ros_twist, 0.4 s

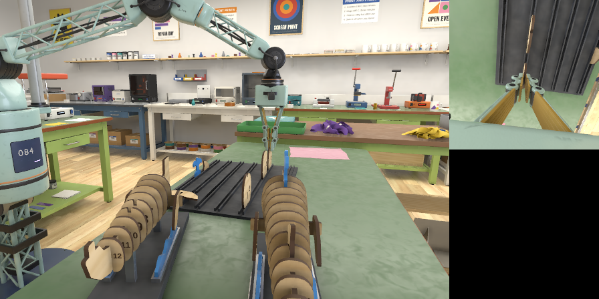R 1018 347 111, 0 1 -100, -100 0 0, 5. Camera 1202 -857 363, -29 93 -22, 95 30 0

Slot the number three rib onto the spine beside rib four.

twist: {linear: {x: 0.000, y: 0.001, z: 0.035}, angular: {x: 0.00, y: 0.00, z: 0.00}}
gripper: {position: 0.000}
